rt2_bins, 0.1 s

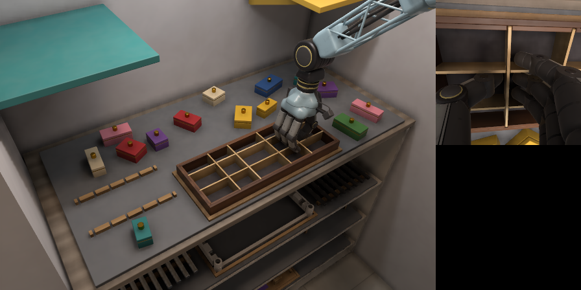R 659 -194 52, -3 13 -99, 32 94 11, 13, tips 0 -20 176, 30 17 178, 0 16 178, -30 17 178. Camera 316 611 793, 46 -58 -67, -78 -63 0

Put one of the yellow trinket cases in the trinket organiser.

0 130 128 140 128 128 128 231 128 128 128 128 128 128 128 128 128 128 129 128
